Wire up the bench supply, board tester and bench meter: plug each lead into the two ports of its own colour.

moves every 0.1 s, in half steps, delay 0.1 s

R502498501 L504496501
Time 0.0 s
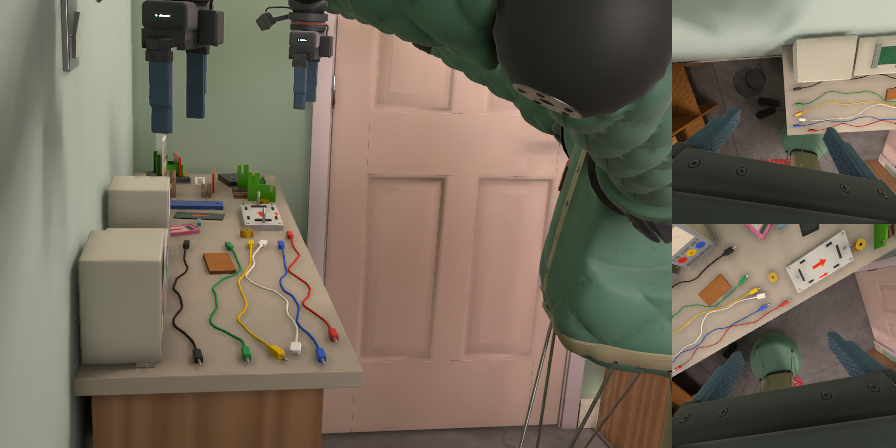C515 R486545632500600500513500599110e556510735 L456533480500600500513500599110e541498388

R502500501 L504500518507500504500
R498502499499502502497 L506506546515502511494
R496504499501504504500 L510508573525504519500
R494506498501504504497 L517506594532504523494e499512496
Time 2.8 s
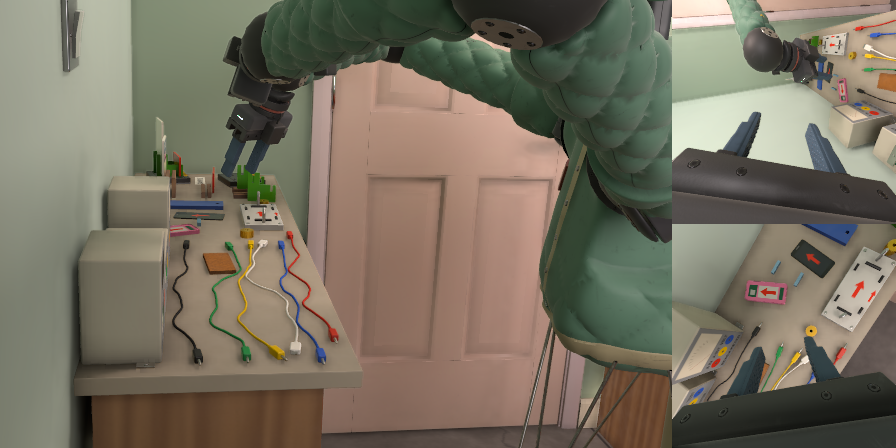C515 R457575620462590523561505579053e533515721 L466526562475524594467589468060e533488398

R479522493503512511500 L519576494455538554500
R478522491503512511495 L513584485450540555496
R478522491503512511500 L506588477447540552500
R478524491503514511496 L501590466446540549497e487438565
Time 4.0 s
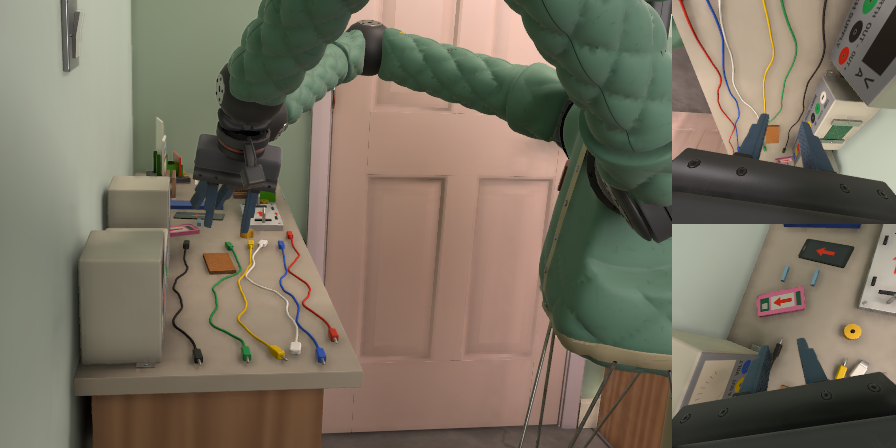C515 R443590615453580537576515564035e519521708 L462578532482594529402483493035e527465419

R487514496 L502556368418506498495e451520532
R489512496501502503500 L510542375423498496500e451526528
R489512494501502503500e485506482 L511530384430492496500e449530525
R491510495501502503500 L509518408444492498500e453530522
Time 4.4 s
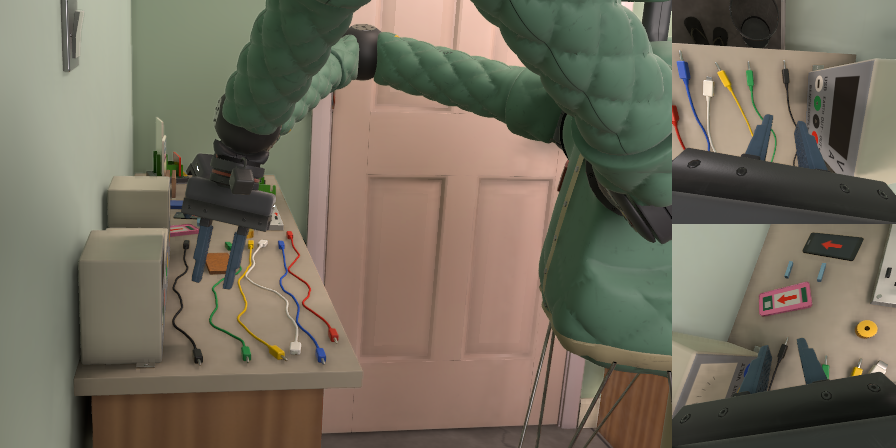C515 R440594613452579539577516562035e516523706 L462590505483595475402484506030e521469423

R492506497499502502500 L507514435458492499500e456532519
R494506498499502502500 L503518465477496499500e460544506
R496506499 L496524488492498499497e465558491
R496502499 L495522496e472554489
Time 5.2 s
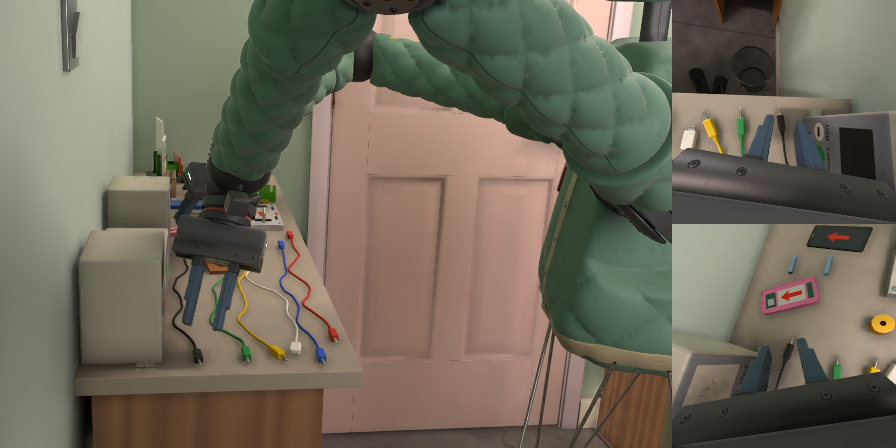C515 R437597612451578540578518560035e513524703 L461597493485586451401486505027e511483421

hold
R502498501
hold
L502496501
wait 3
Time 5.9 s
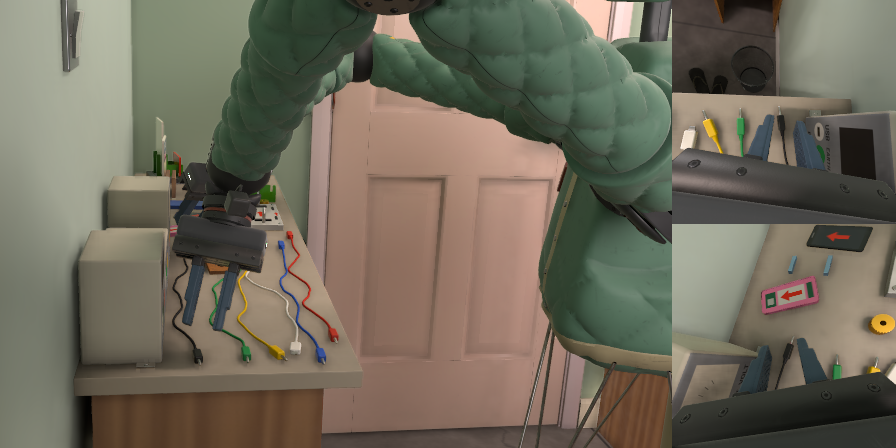C515 R437597612451578540578517560035e513524703 L461597493485586451401486505027e511483420

hold
R504496501
R503494503 L503494503
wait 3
R500514500 L501514498498502499500e482530496
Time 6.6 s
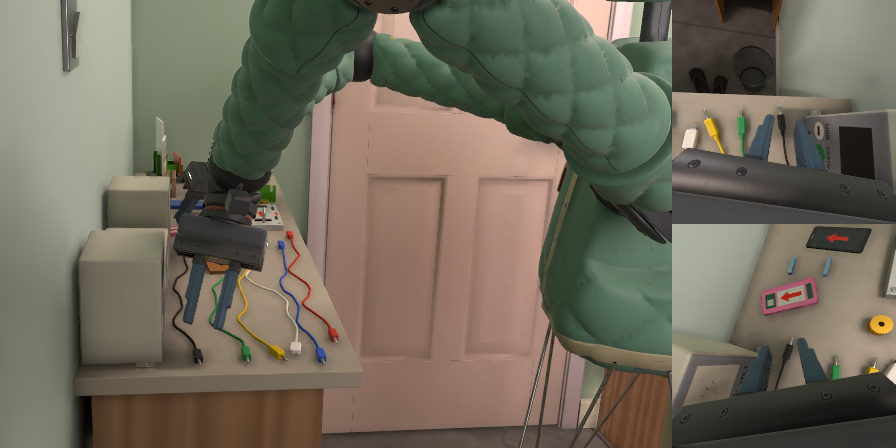C515 R437596613451578540578517560035e513524703 L461597493485586451401486505027e511483421

R497532501 L499530496e476560484
R496536501 L497534495500502500500e477570480
R496528499 L496528499e478568482
R500518500 L500518500e483554488
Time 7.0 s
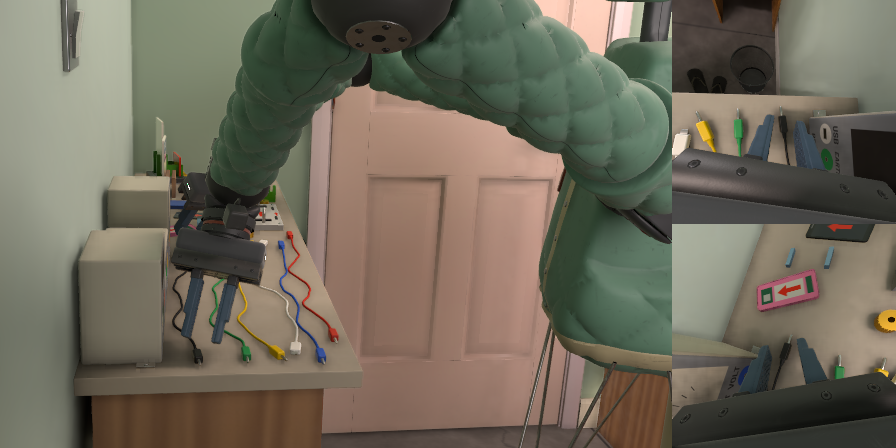C515 R437602613451578540578517560035e512526702 L461602492485586451401487507027e509492417

R502512501500498500479 L502512501499500502486e485540495
R502508501 L501504503e488532498
L501502503500500500500e490528499
R499504502500500500497 Le491520501
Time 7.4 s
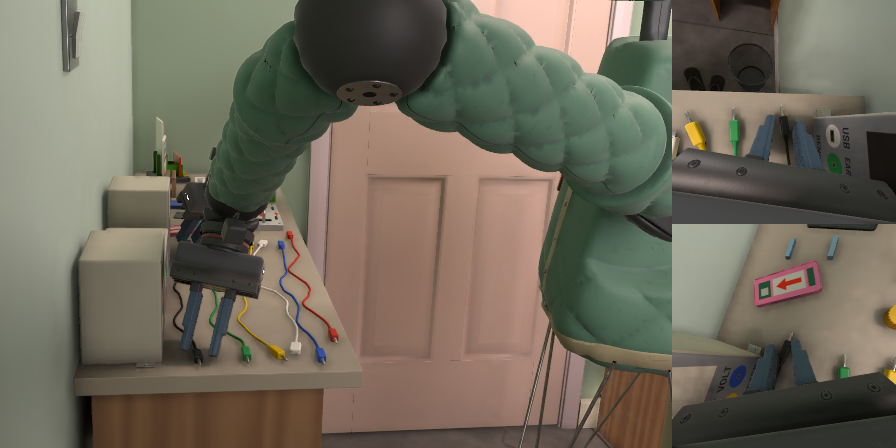C515 R436605612451578540577517561014e512528702 L460606492484586451401486507015e507501414

R499500502
hold
R502498501500500500494 L504496501500500500487
R504496501500500500495
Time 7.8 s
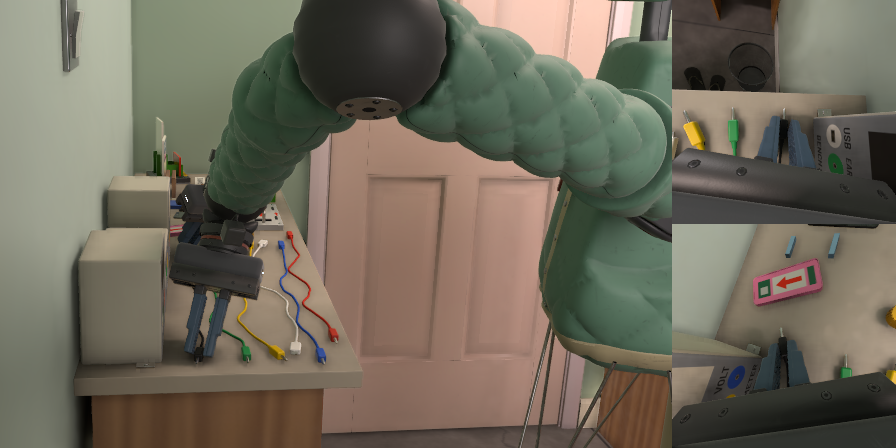C515 R436606612451578540577517561011e511528701 L460606492485586451401486507013e507503413

R504496501499500502495 L502498501
R502496501499500502495
R502498501500500500495
hold
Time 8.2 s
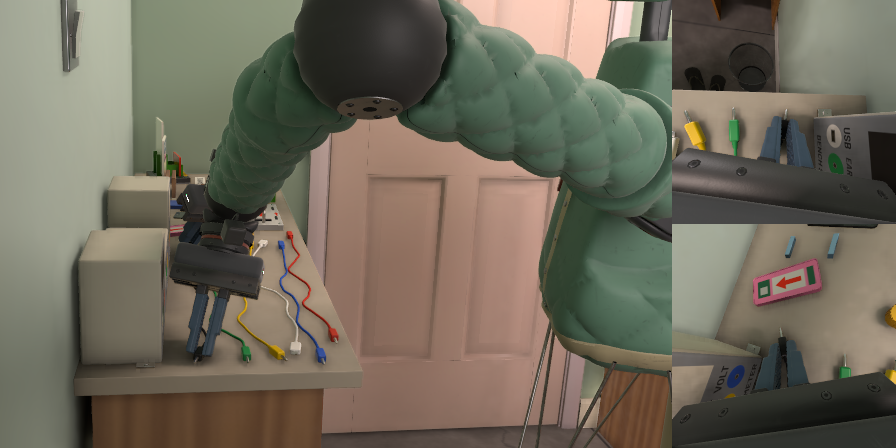C515 R436606612451577540577518561009e511528702 L460606492485586451401486507009e508503413

hold
R501496503
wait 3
R511488497500496500500 L505490504498510499500e496522494
R521476492500488500500 L509480505498522499500e504536480
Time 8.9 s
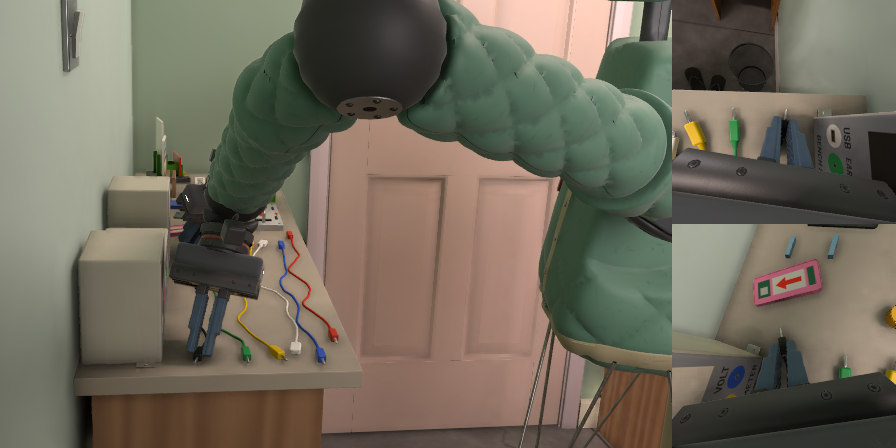C515 R436606612451577540577517561009e511528702 L460606492484586451401486508009e508503413

R532462481503480499500 L512472508499534497500e512542470
R539458466505472497500 L513466513497544497500e513532475
R533468439507464498500 L510470516495546496500
R526482416507456498500 L506476521495548496500
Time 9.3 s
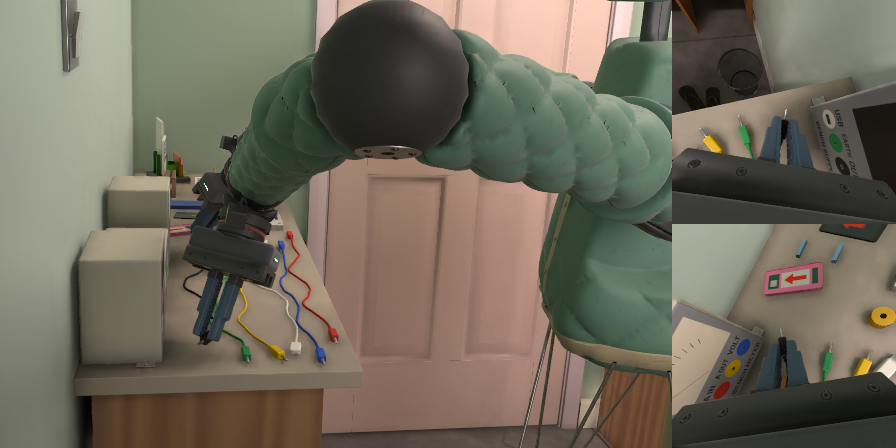C515 R443599606445577533566515574009e514524703 L462600494473585455407489535009e511510406

R520490401508452496500 L503482524497550497500
R519492399508450496500 L501486528497550497500
R520492395508450496500 L499488529497550497500e503522491
R521492399507452498500 L498490531497548495500e501530490
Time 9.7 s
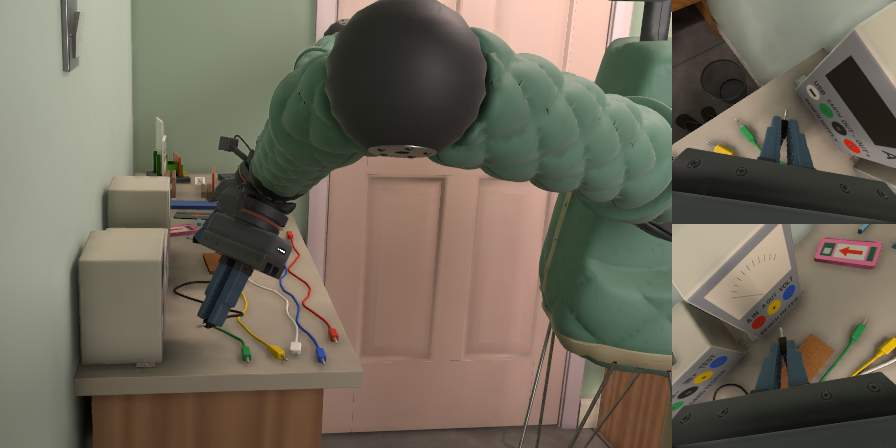C515 R447597585438577517535508593009e508520695 L462597499461585465426493566009e514509404

R520494401505454497500 L496494530497550495500
R518494409505456497500 L496494532497550497500
R516494421505462497500 L496492532497548497500
R513494430505466497500e481492462 L494492530495548496500
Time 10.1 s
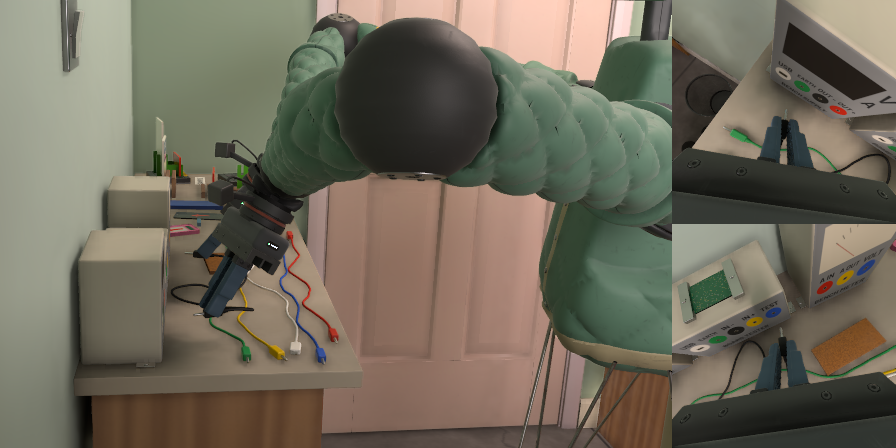C515 R451596564437578500503503600009e503518685 L461597506453586479454497589009e516512401

R503496446503474499500e485494468 L490494524497542497500e505498497
R494496460503480499500e487502475 L486496516499532497500
R489498477502488501500 L482498509498520499500
R486500491 L484500505500510500500
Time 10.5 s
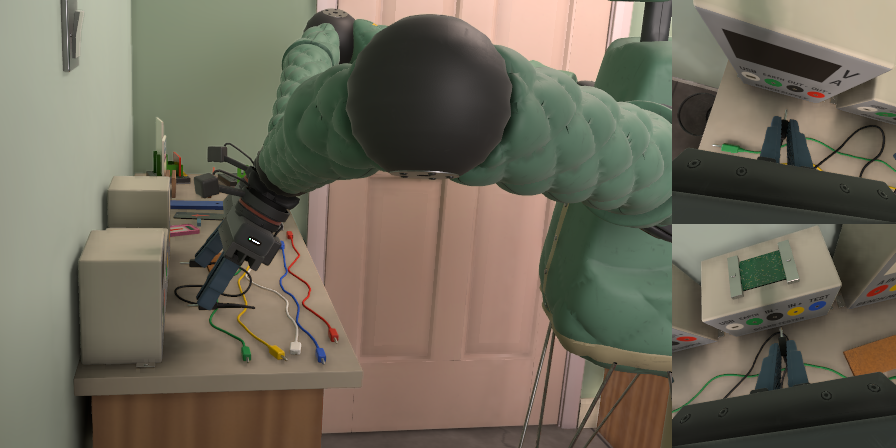C515 R450596553439579491484500599009e499516678 L458596510451587491481500598009e518512399

R490500499 L491498503
hold
hold
hold
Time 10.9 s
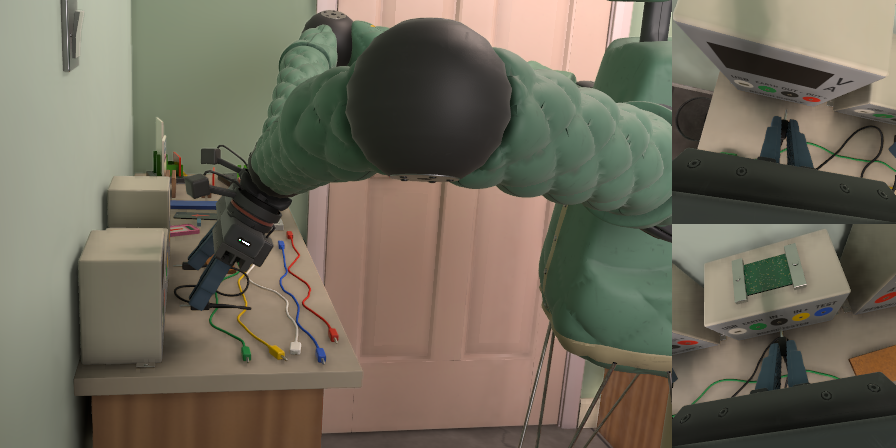C515 R448596552439578490484500599009e499516677 L456597510451587492484500599009e518512399

R498496499 L494496500
R494496500 L488496498
R492496499 L484498499498500499500
R490496499 L485498499
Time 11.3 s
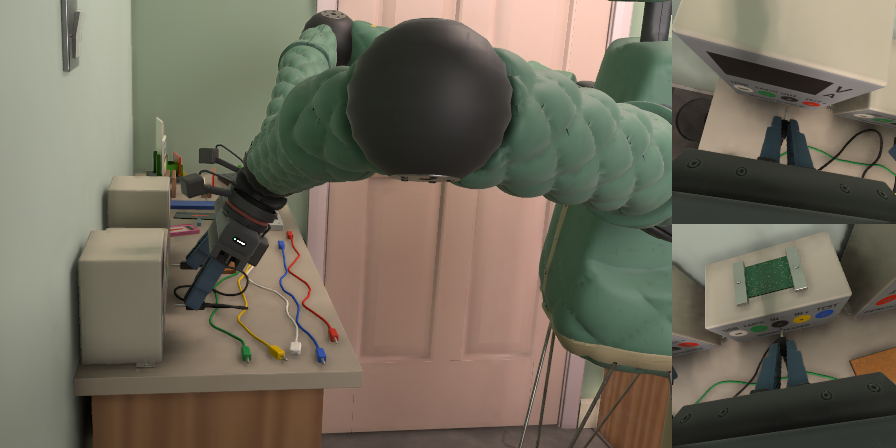C515 R447596552439578490484500599009e499516677 L454596510451587492483500599009e518512399

R488498498 L487496500
R487498500 L490496499
R487496500499498502500 L492496499
R482496498499498504500 L492496499
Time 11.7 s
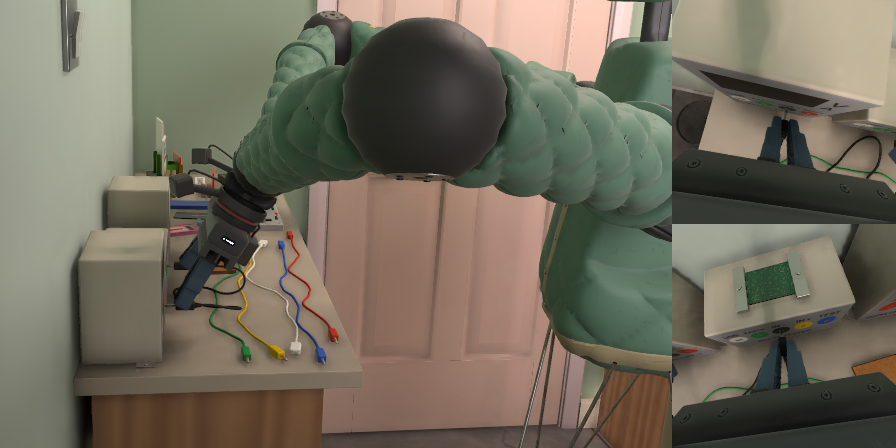C515 R445596551439579490484500599009e498517676 L451596509451587491484500599009e517512400

R476496496498500506500 L490498499
R472496497 L486498497
R468498496497500508500 L485496499501500504500
R468498496 L484496499
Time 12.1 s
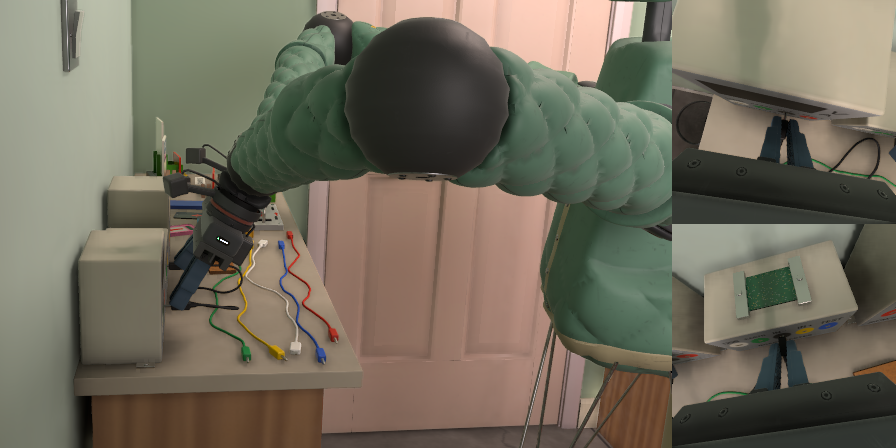C515 R443596551440579490484500599009e498517675 L450596509452587492484500599009e517513400

R472498497 L485496499
R473498497 L488496498499500504500
R482496498498500506500 L492496499
R492496499499500504500 L496496501
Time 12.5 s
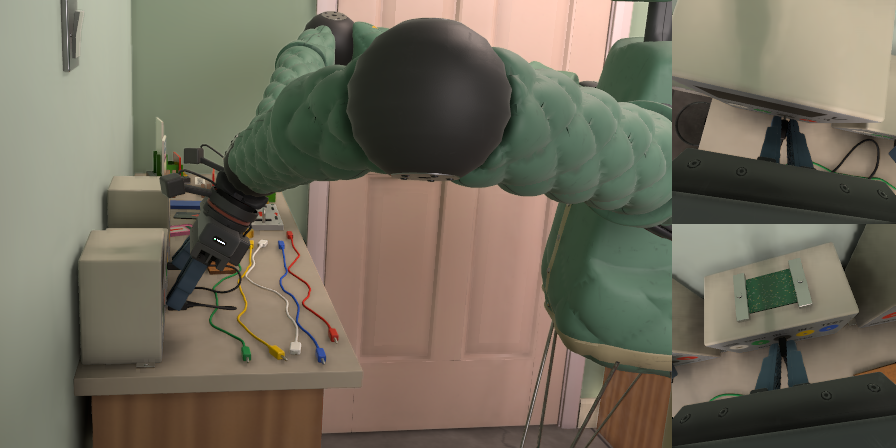C515 R443596551440579490484500599009e498517675 L449596509452587492484500599009e517513400

hold
R492496499
L496496499499500502500
hold
hold
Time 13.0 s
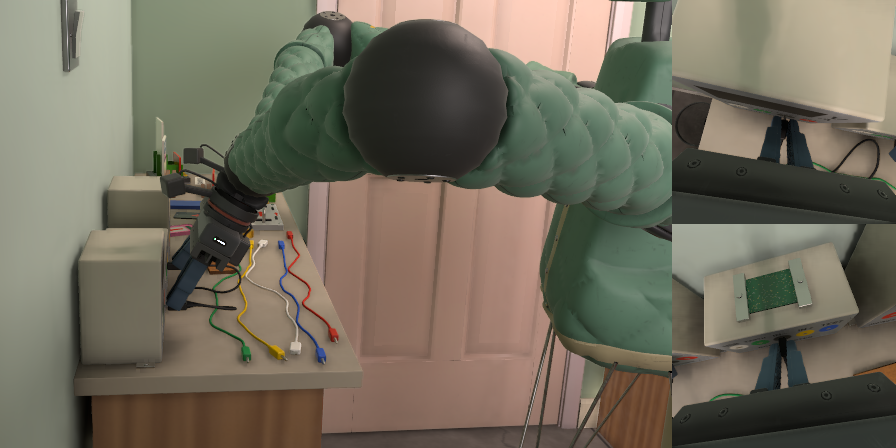C515 R443596551440579490484499599009e498517675 L449597509451587492484500599009e517513400

L490496499499500504500
L486496497500500506500e493498508
L480498497499500508500
L476498496
L476498496497498508500
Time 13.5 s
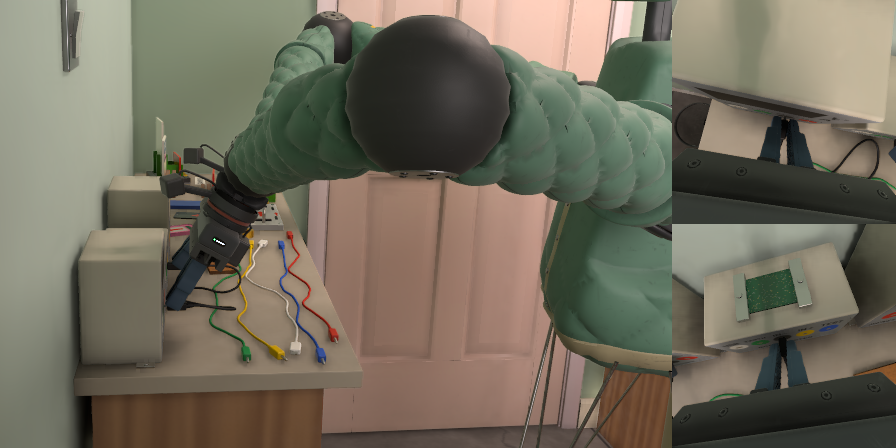C515 R443596551440579490484499599009e498517675 L449597509451587492484500599009e517512400

L476498496
L476498496499500508500
L478498497
L488496498500500506500
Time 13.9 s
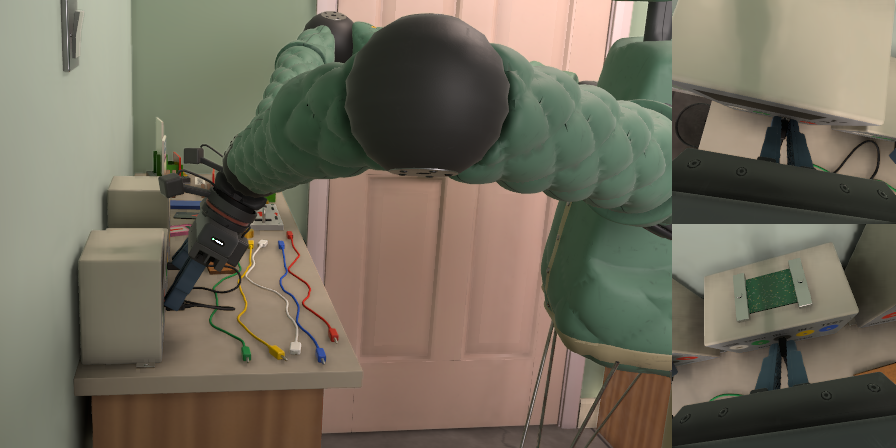C515 R443596551439579490484499599009e498517675 L448597509451587492484500599009e516512400

L498496499499500502500
hold
L499496502
hold
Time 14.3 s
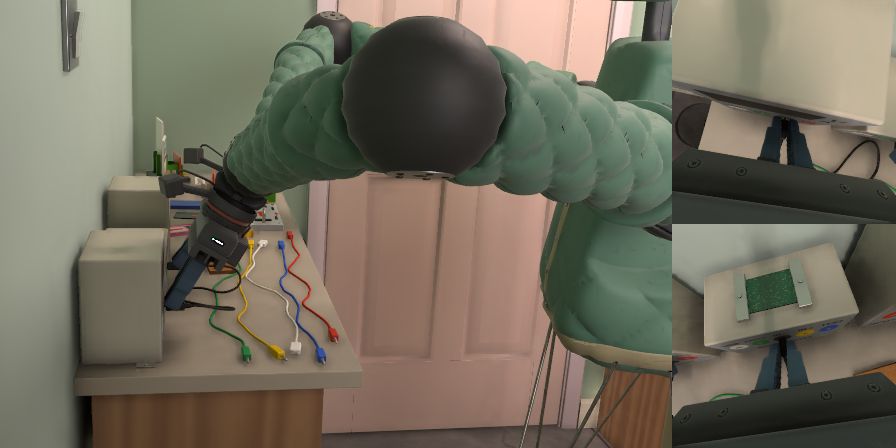C515 R443596551440579490484499599009e498517675 L448597509451587492484500599009e516513400

hold
L500496500500500500510
L502496501500500500509
R492496499
L504496501
hold
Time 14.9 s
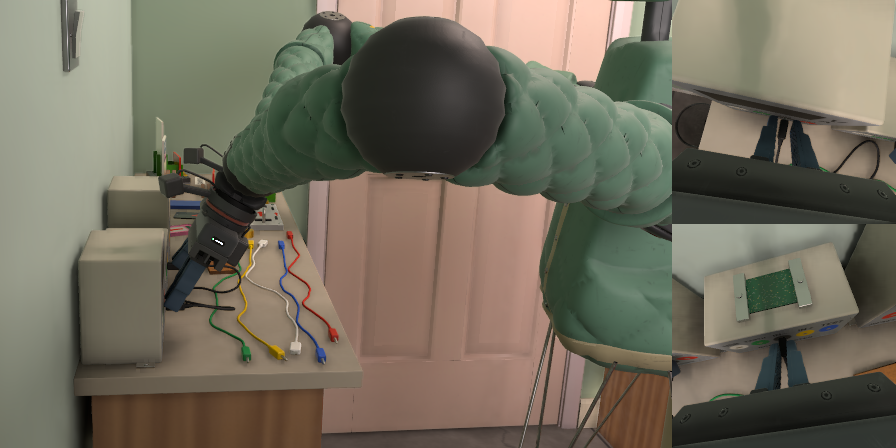C515 R443596551439579490484499599009e498517675 L448596509451587491484500599018e517512400

L506498502
L511500504
L522500505
L526500504
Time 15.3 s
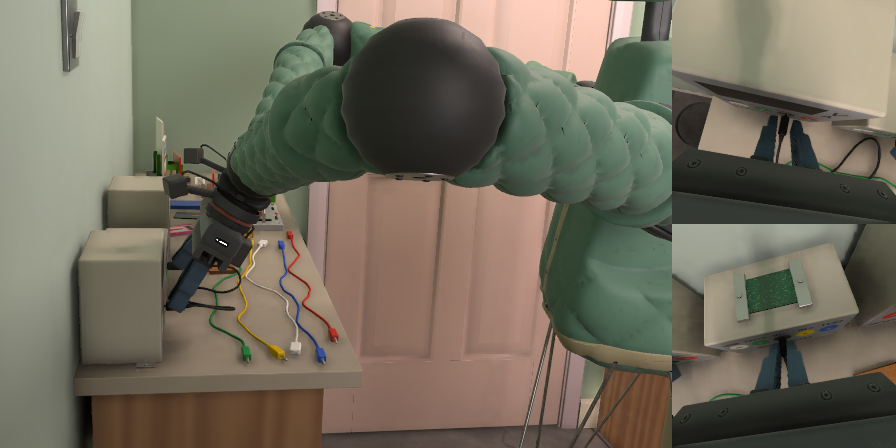C515 R443596551439579490484499599009e498517675 L450597509451587491484500599018e517513400

L528502505
L523502506
L520500504
hold
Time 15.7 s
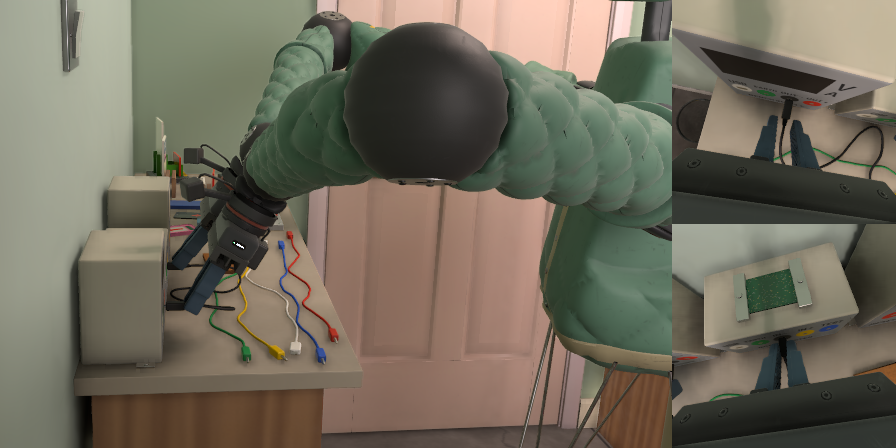C515 R443596551439579490484499599009e498517675 L455598510451587491484501599018e517513399

L506498502e494498504
L502498501500500500482e496494505
Le496496505
hold
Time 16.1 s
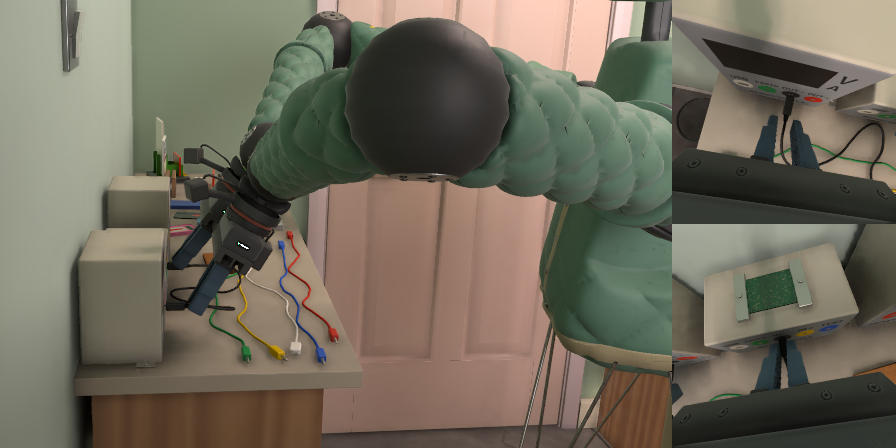C515 R443596551439579490484499599009e498517675 L456598510451587492484500599016e517513400

hold
hold
L496498501
L489498501499500502500
L482498498
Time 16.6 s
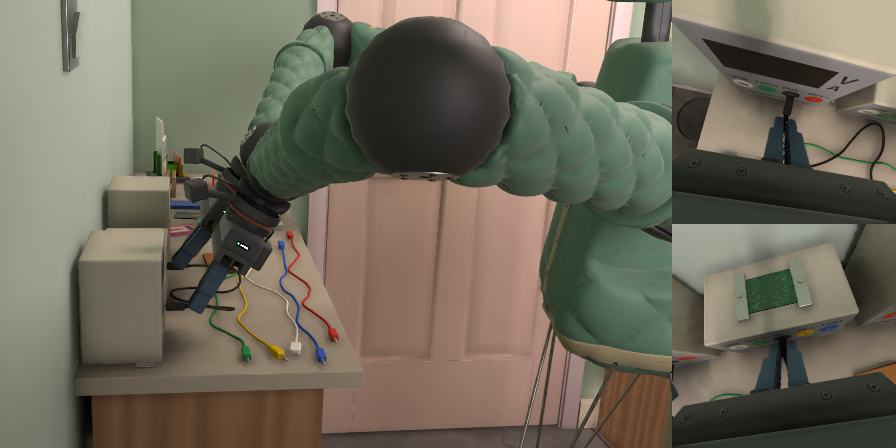C515 R443596551439579490484499599009e498517675 L456598510451587492484501599004e517512400

L473498497500500506500
L468500496
L466500495499500508500
L462500494499498510500
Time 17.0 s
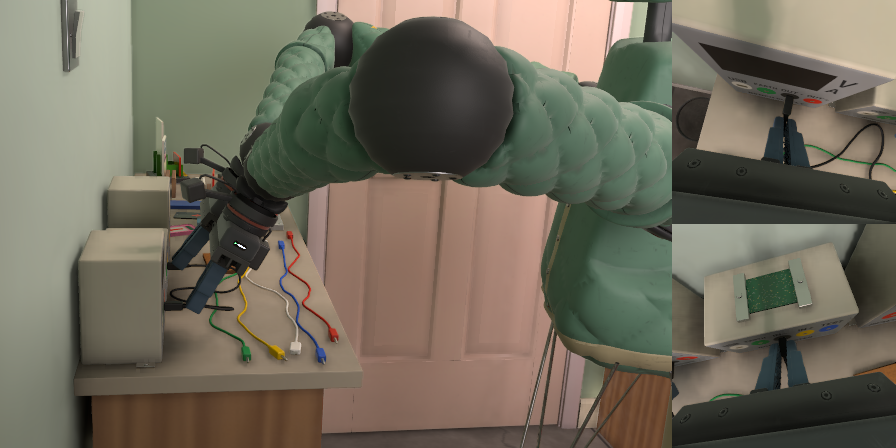C515 R443596551439579490484499599009e498517675 L455598510452587492484500599004e517513400

L458500492
hold
L466502495
L478502497499500508500
L490500499501500504500
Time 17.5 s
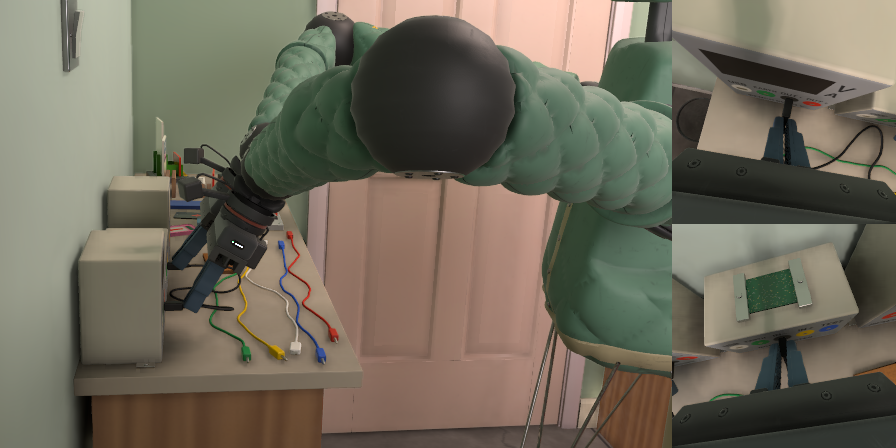C515 R443596551439579490484499599009e498518675 L454598510452587492484500599004e517513400

L492500499
L492500499
L492500499499500504500
hold
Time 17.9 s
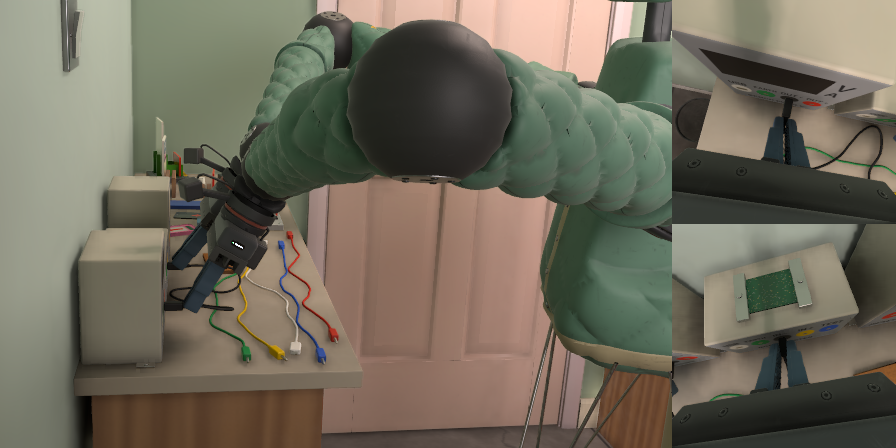C515 R443596551439579490484499599009e498517675 L454598510451587492484500599004e517513399

R492496499497500501510 L492500499499500504514
L494500500
R494496500499500504500
R502498501 L497498501
R509494503 L508494503
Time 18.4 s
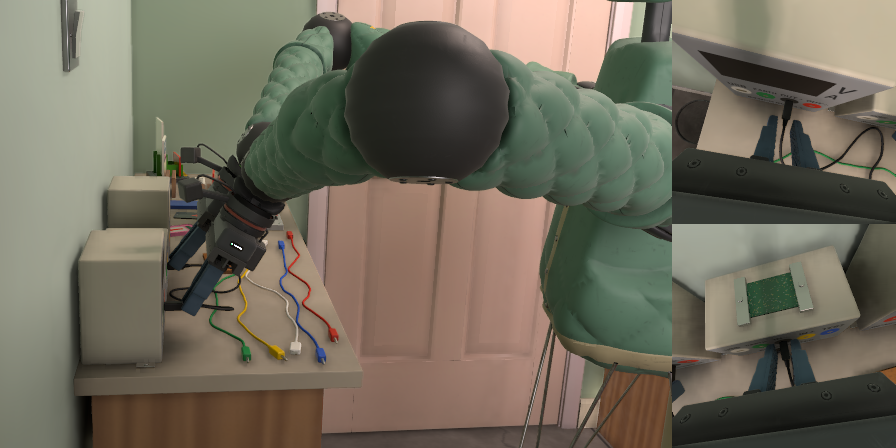C515 R441596551439579490484500599019e498517675 L453598510450586492484500599018e517513400

R511490504 L509490503
R509492503 L508492503500500500500
R506492502 L508492503
R505490504 L508490503500498500500
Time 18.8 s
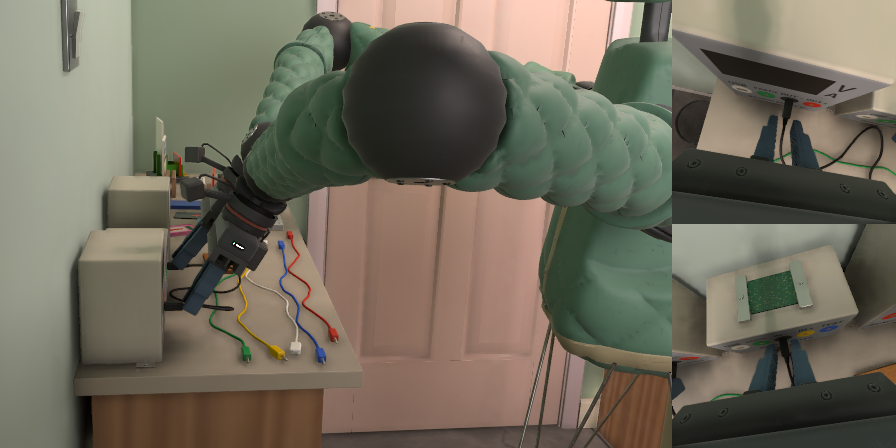C515 R443596551439578490483500599019e498517676 L454598510450586491484500599018e517513399

R514478509500506500500 L512482502500486500500
R522468518499516497500 L517474499500472500500e482480523
R523470537497532497500 L522474497500458500500
R523482558497546495500e504488501 L525478494500448500500
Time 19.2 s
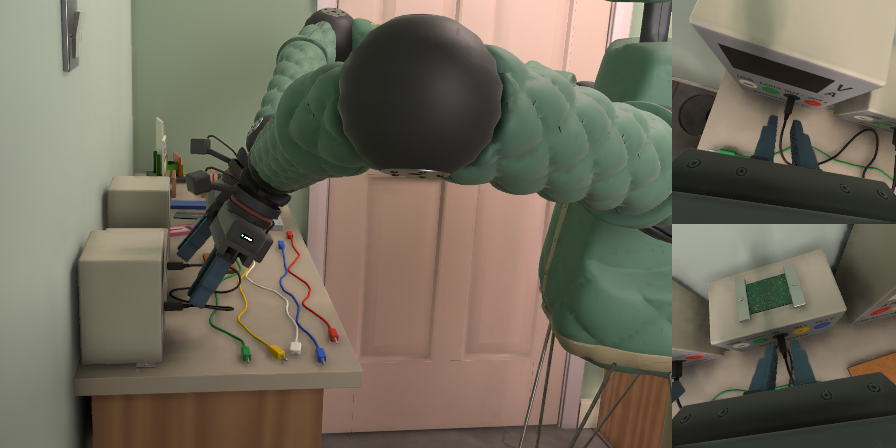C515 R445592553439579493489500599019e499515677 L456595510451586487474500597018e516511401

R518492571497552495500 L524484491500444500500
R514496578497554495500 L523488489500444500500
R515500583497556495500 L523494487500444500500
R515500583497556495500 L524496485498444499500e473496529
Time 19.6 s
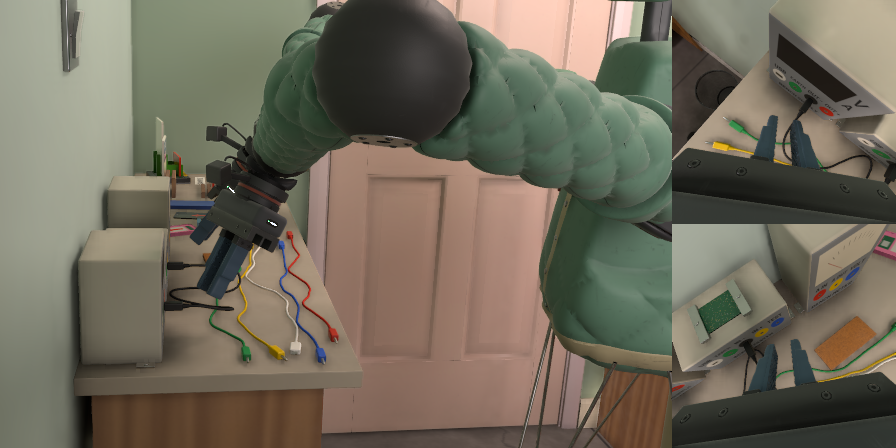C515 R449590567443581513525503597019e501512680 L461592508460586469438500579018e511507407

R515500583498554493500 L525496483498442499500e477496526
R515500583498554493500 L522496484500444500500e481500519
R515500581497554495500 L522500484500446500500e485506514
R514500578497552495500 L522502484500444500500e485510512
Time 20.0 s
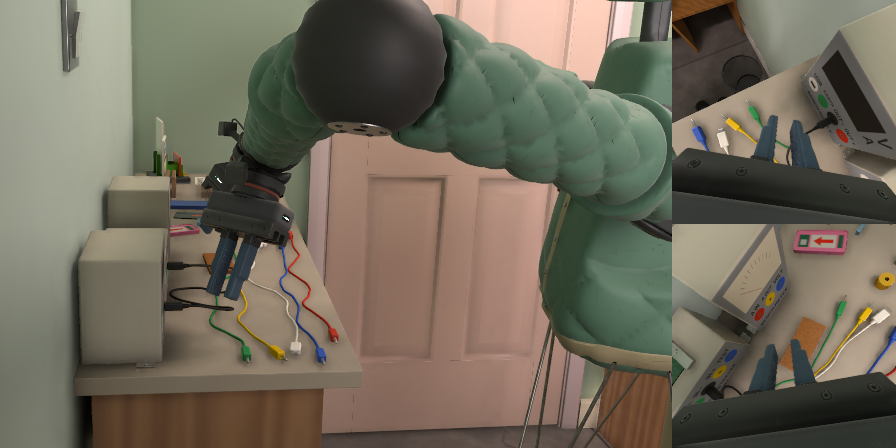C515 R451591585456584532562502579019e504514686 L466591504477586456411500546018e507506412

R513506580497552495500 L522504484500444500500e488512511
R514510578497552495500 L521506486500446500500
R515522570497540495500 L525516483500450500500
R511526556499526497500 L526524479500456500500
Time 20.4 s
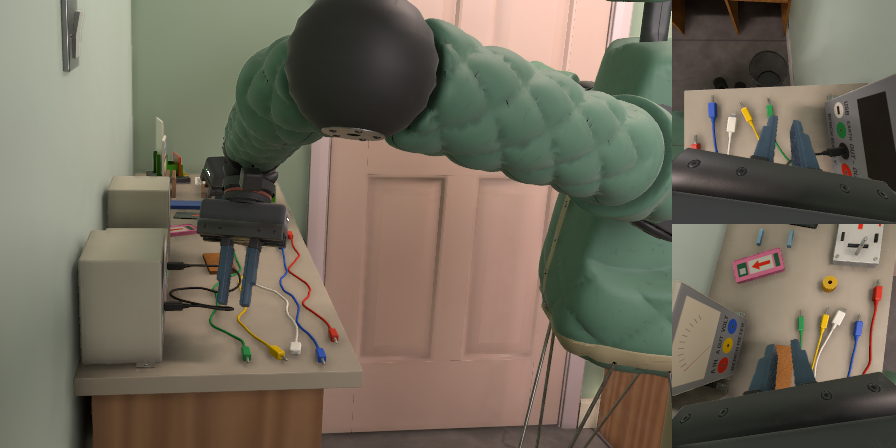C515 R454592602474586544587501549019e508517694 L470593500496587450400500507018e506508412

R508524540500516500500 L523524482500466500500
R506518525500508500500 L514516490500480500500
R504510512501504498500 L508506496500490500500
R503502505
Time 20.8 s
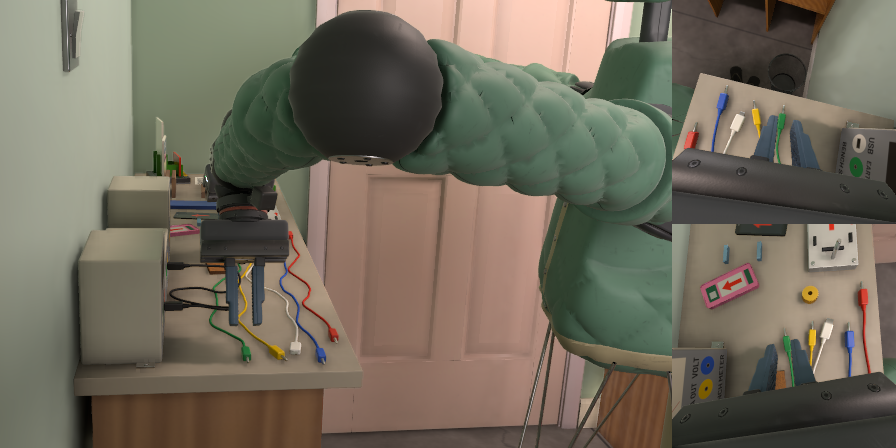C515 R455597610481586547593501536019e511521699 L474598497509587451402500482018e507512409

hold
hold
R501514503499502502500 L502514501500502500500
R501530503 L503530499500504500500e485512512
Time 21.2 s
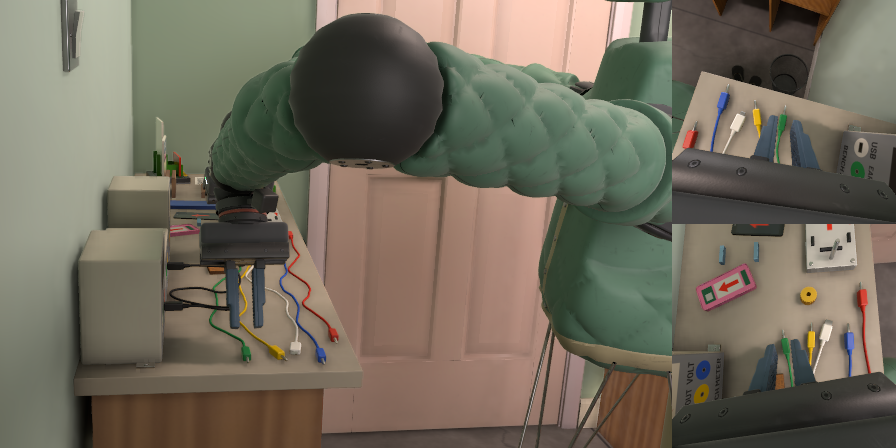C515 R456598611483586547594500535019e511521699 L475598497510587451402500479018e507512409

R501534503500502500500 L503534499
R501526503 L502526501
R504520501 L502518501
R502512501 L501510503
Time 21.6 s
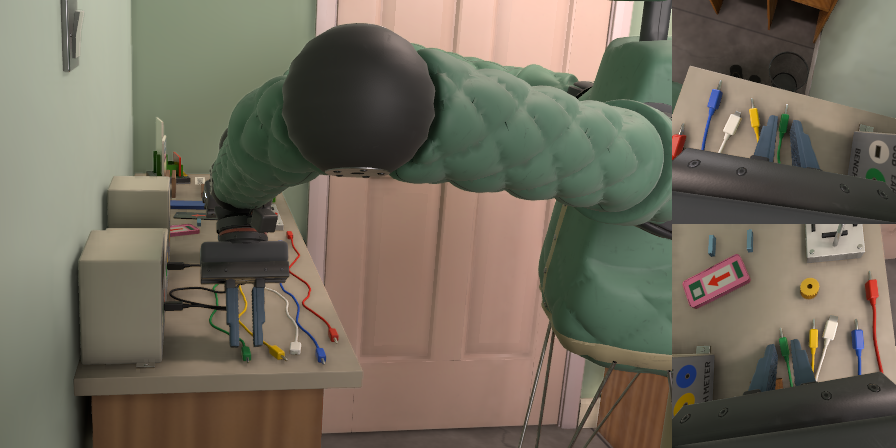C515 R455605612483586547594500534019e510525699 L475605496510587451402500481018e506515410

R502504501 L503504503
hold
R502500501498500499481 L502500501500500500482
hold
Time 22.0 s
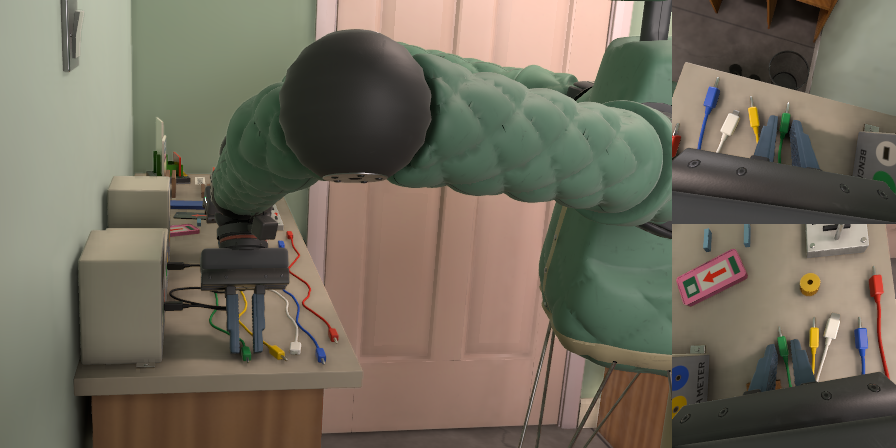C515 R456607612483586547594500534019e510526699 L475607496509587451402500481018e505516410

hold
hold
hold
hold
R503484499500494500500 L502492501500512500500
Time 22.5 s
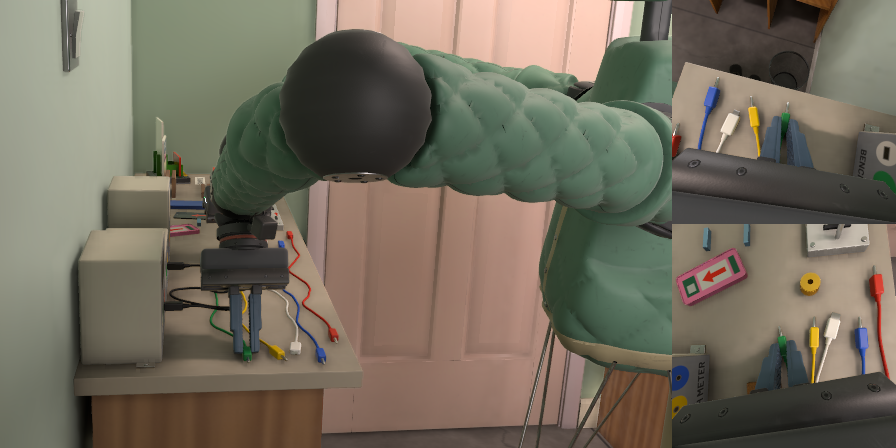C515 R456607612483587547594500534009e510526699 L475607496510587451402500481009e505516410

R501466492500486500500e501478496 L499484502500526500500
R502442482499474502500 L499474504500538500500
R504430470500466500500 L497468503499546502500e504484501
R500444449500458500500 L494470504499550502500e506482500
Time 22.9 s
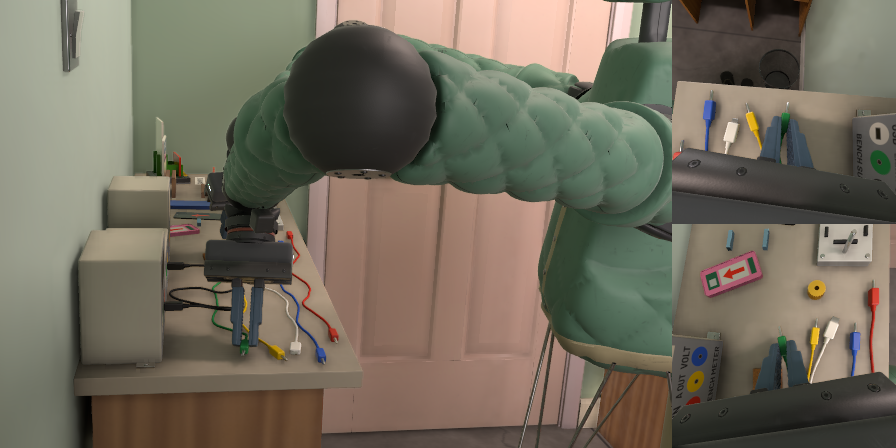C515 R455599609476587544588500547009e511521699 L474604497499587450400500503009e506514409

R498466423500450500500 L489474507500552500500e508488496
R499488409500446500500 L487482508500552500500e511492493
R499494403500446500500 L487484508500550500500
R501496403500448500500 L486488510500550500500
